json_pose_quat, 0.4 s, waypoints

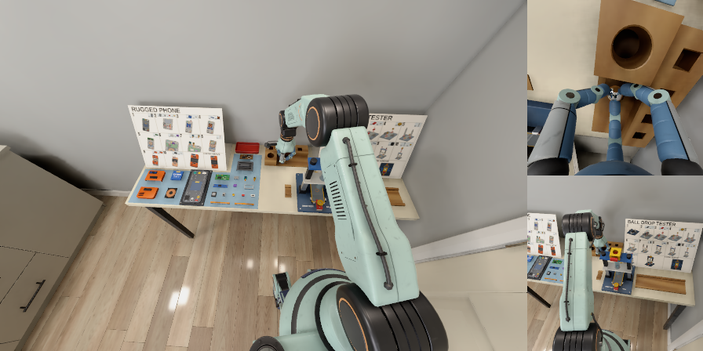R 601 33 29, 0 0 -100, 89 -46 0, 19, tips 0 -18 146, 15 9 146, -15 8 146. Base. Camera 42 202 744, 54 -6 -84, -11 -99 0
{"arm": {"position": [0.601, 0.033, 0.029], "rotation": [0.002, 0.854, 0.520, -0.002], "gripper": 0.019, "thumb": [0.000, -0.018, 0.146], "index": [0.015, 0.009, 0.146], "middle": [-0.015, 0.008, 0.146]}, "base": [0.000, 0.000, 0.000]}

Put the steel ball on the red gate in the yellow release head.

{"arm": {"position": [0.601, 0.033, 0.054], "rotation": [0.000, 0.855, 0.518, 0.001], "gripper": 0.004, "thumb": [0.000, -0.006, 0.140], "index": [0.001, 0.001, 0.138], "middle": [0.000, 0.000, 0.138]}}
